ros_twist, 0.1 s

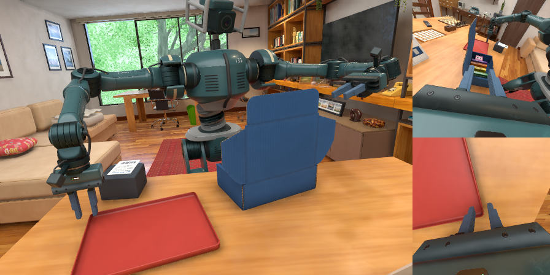R 449 -532 41, 0 -1 -100, -1 -100 1, 28. L 469 247 266, 7 -95 -30, -100 -7 1, 32. Base. Camera 1052 -361 377, -92 26 -29, 29 95 -7

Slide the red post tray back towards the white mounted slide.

right_twist: {linear: {x: -0.002, y: 0.000, z: -0.059}, angular: {x: 0.00, y: 0.00, z: 0.00}}
right_gripper: {position: 0.028}
left_twist: {linear: {x: 0.000, y: 0.000, z: 0.000}, angular: {x: 0.00, y: 0.00, z: 0.00}}
left_gripper: {position: 0.032}
cmd_vel: {linear: {x: 0.000, y: 0.000}, angular: {z: 0.00}}
